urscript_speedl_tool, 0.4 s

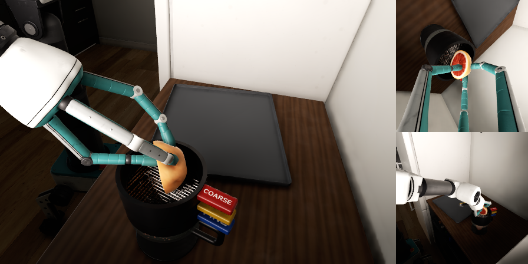R -42 247 240, 67 73 13, 72 -68 14, 22, tips 0 -5 194, 15 18 198, -14 18 198. Base. Camera 440, 3 63 77, 100 -5 0

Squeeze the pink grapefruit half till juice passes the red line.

speedl(in_tool([-0.001, 0.024, -0.018, 0.00, 0.00, 0.00]), a=5)
rq_move(218)
set_thumb([0.000, -0.038, 0.026])
set_index([0.046, 0.027, 0.043])
set_middle([-0.046, 0.027, 0.044])
set_base([0.000, 0.000, 0.000])
